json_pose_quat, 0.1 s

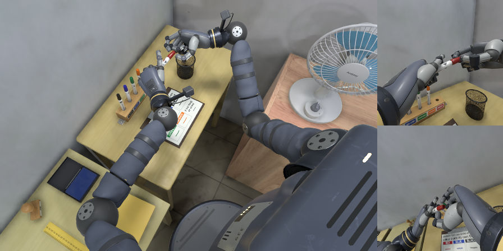R 595 -254 262, 0 96 -27, 100 0 -1, 14, tips 18 26 107, 17 67 108, 7 44 68, -10 42 59, -22 41 53. L 621 -225 192, 46 -68 -57, -82 -9 -56, 0, tips 62 -95 83, 23 -43 55, 5 -47 63, -12 -44 55, -29 -45 53. Base. Camera 192 112 869, 28 -34 -90, -72 -70 4
{"right": {"position": [0.595, -0.254, 0.262], "rotation": [0.428, -0.566, -0.563, -0.424], "gripper": 0.014, "thumb": [0.018, 0.026, 0.107], "index": [0.017, 0.067, 0.108], "middle": [0.007, 0.044, 0.068], "ring": [-0.010, 0.042, 0.059], "little": [-0.022, 0.041, 0.053]}, "left": {"position": [0.621, -0.225, 0.192], "rotation": [0.053, 0.576, -0.673, 0.460], "gripper": 0.000, "thumb": [0.062, -0.095, 0.083], "index": [0.023, -0.043, 0.055], "middle": [0.005, -0.047, 0.063], "ring": [-0.012, -0.044, 0.055], "little": [-0.029, -0.045, 0.053]}, "base": [0.000, 0.000, 0.000]}

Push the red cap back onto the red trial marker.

{"right": {"position": [0.591, -0.248, 0.267], "rotation": [0.387, -0.594, -0.560, -0.430], "gripper": 0.013, "thumb": [0.017, 0.027, 0.107], "index": [0.017, 0.067, 0.107], "middle": [0.007, 0.044, 0.073], "ring": [-0.010, 0.042, 0.062], "little": [-0.021, 0.040, 0.056]}, "left": {"position": [0.622, -0.228, 0.194], "thumb": [0.061, -0.094, 0.084], "index": [0.023, -0.044, 0.055], "middle": [0.005, -0.049, 0.059], "ring": [-0.012, -0.045, 0.054], "little": [-0.029, -0.046, 0.053]}}
